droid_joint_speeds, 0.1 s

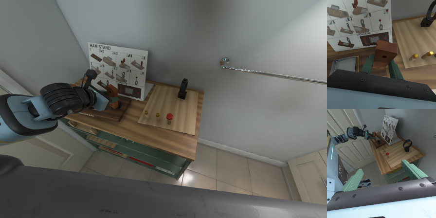R joints 33 57 43 130 -56 91 -14, 328 -319 370, 36 82 -45, 90 -43 -6, 110. L joints 64 65 -41 132 -141 70 27, 521 289 178, 75 -11 -65, -39 -86 -31, 39. Torso joints 425. Base. Camera 180 9 529, 64 7 -77, 11 -99 0

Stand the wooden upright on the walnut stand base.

[0.00, 0.00, 0.00, 0.00, 0.00, 0.00, 0.00, 0.00, -0.15, -0.03, 0.23, -0.50, 0.14, -0.33, 0.60, 1.00, -0.001, 0.000, 0.000, 0.00]
